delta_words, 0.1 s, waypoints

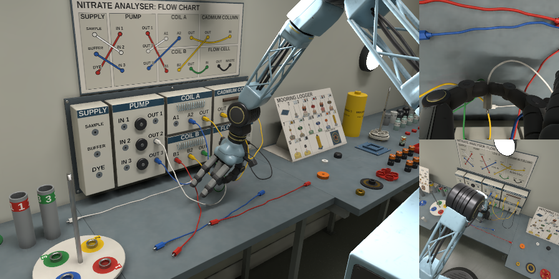R 71 589 1085, -17 98 12, -76 -6 -64, 0, tips 0 -13 158, 30 120 161, 0 7 160, -30 117 163. Base. Camera 652, 1 37 93, 100 -3 0

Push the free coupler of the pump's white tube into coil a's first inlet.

R down 10 tipaway 1t500503498i500499500m500495497r500501500 B500500500
